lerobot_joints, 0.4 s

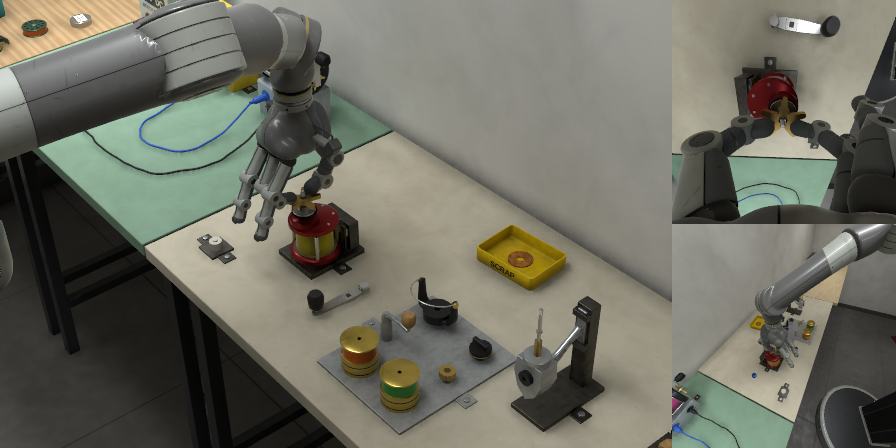R joints 53 73 59 87 131 -73 64, 648 -171 125, 0 0 -100, -94 35 0, 19, tips 0 -24 158, 30 97 176, 0 18 160, -30 97 176. Torso joints 896. Camera -539 -1030 1159, 67 45 -60, 53 -85 -4
{"j1.pos": 53.4, "j2.pos": 73.0, "j3.pos": 59.4, "j4.pos": 87.5, "j5.pos": 131.3, "j6.pos": -72.7, "j7.pos": 64.3, "grip.pos": 12, "thumb_x.pos": 0.0, "thumb_y.pos": -24.0, "thumb_z.pos": 157.8, "index_x.pos": 30.3, "index_y.pos": 96.6, "index_z.pos": 175.9, "middle_x.pos": 0.0, "middle_y.pos": 17.9, "middle_z.pos": 159.8, "ring_x.pos": -30.3, "ring_y.pos": 97.1, "ring_z.pos": 175.8, "t1.pos": 895.9}

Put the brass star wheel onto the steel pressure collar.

{"j1.pos": 53.4, "j2.pos": 73.0, "j3.pos": 59.3, "j4.pos": 87.5, "j5.pos": 131.2, "j6.pos": -72.6, "j7.pos": 64.4, "grip.pos": 14, "thumb_x.pos": 0.0, "thumb_y.pos": -26.7, "thumb_z.pos": 158.1, "index_x.pos": 30.3, "index_y.pos": 96.4, "index_z.pos": 176.0, "middle_x.pos": 0.0, "middle_y.pos": 19.9, "middle_z.pos": 160.5, "ring_x.pos": -30.3, "ring_y.pos": 96.5, "ring_z.pos": 176.1, "t1.pos": 895.9}
